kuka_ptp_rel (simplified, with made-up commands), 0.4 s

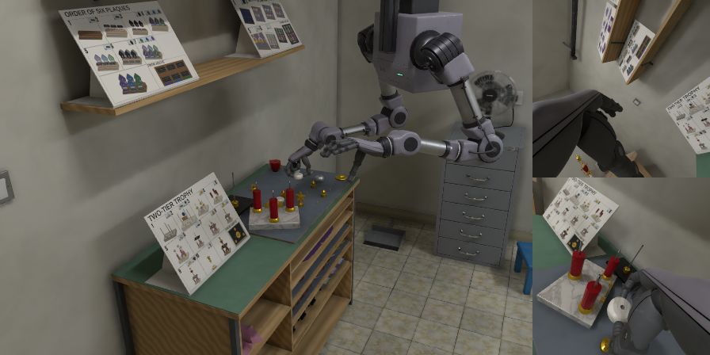R joints -25 1 110 -5 -47 24, 344 -281 160, 5 14 -99, 95 -31 1, 21, tips 15 21 108, 23 71 109, 5 45 63, -12 42 56, -28 40 51. L joints -30 12 136 0 -20 0, 420 286 427, 76 4 -65, -65 20 -73, 96, tips 15 12 123, 26 -105 124, 5 -106 125, -16 -106 122, -40 -102 103. Torso joints 681. Base. Camera 1013 1563 975, -25 -89 -38, -96 29 -4

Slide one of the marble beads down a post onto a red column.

R: PTP_REL {A1 7.96, A2 -1.10, A3 1.24, A4 11.37, A5 -9.47, A6 -19.55}
R: GRIP(6.2)
L: PTP_REL {A1 -0.01, A2 0.10, A3 -0.03, A4 -0.12, A5 0.04, A6 0.19}
